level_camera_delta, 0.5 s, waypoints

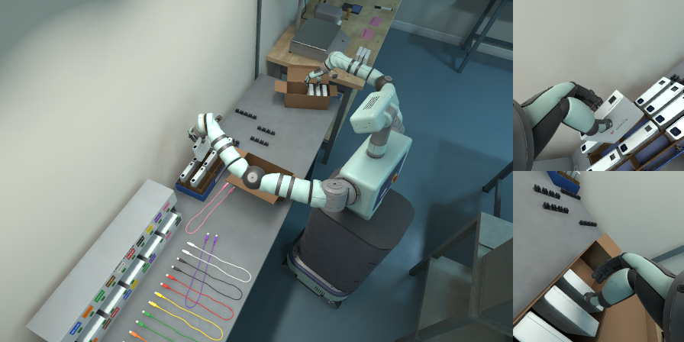R 354 1219 1468, -1 100 -1, -100 -1 7, 28, tips 13 19 105, 20 60 106, 6 59 106. L -221 1133 968, 15 99 5, 89 -11 -44, 18, tips 14 -24 104, 20 -54 105, 5 -54 105. Base. Camera 1348, 3 81 58, 100 -3 0

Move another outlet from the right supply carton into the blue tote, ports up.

R502500502501500499499t500500500m500500500 L499500500500500501485t502485496i499508498m500507497 B500500500
